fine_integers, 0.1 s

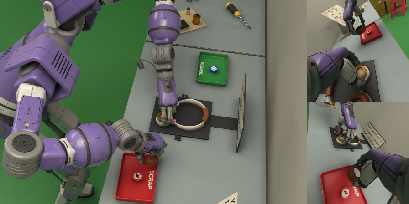R 429 -245 82, -1 0 -100, 71 70 -1, 48, tips 14 15 124, 24 78 125, 7 79 125, -10 43 56. L 445 -23 52, 0 1 -100, -38 92 1, 52, tips 15 -13 125, 23 -80 125, 6 -80 126, -10 -40 66. Base. Camera 556 -1113 1274, -9 68 -73, 99 17 3
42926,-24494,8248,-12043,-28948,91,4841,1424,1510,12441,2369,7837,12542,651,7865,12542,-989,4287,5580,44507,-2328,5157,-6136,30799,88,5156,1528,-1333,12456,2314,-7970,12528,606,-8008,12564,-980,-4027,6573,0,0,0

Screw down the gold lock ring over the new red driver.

42942,-24454,8280,-12046,-28953,94,3341,1879,5621,11136,2157,5482,12029,573,5679,11905,-987,4291,5572,44644,-2311,5157,-10624,29561,90,5167,1521,-1326,12458,2317,-7986,12529,602,-7980,12558,-978,-4027,6583,-2,-6,1
